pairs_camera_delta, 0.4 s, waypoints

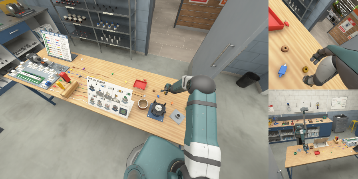R 315 20 1003, 0 57 82, 19 -81 56, 49, tips 15 15 124, 24 79 125, 7 79 125. Base. Head 35 56. Camera 915, 0 -56 -83

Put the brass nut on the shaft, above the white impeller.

position x=+12 y=+0 z=+33 rotation rx=+0.5 ry=+0.3 rz=+0.4 grip=+1 thumb thumb_x=+0 thumb_y=+0 thumb_z=+0 index index_x=+0 index_y=+0 index_z=+0 middle middle_x=+0 middle_y=+0 middle_z=+0 | base forward=+0 left=+0 turn_left=+0.0 | head pan=-0.1 tilt=-0.1
